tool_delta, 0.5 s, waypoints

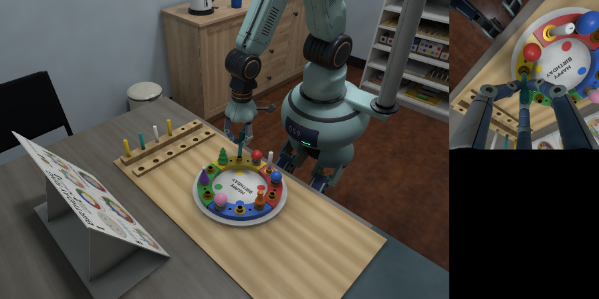R 48 617 811, 0 100 0, -49 0 -87, 8, tips 0 -12 146, 12 6 146, -9 6 146. Base. Camera 744, 0 63 78, 100 0 0

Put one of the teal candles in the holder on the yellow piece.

R499499509500500500492t500507496i491495495m510495495
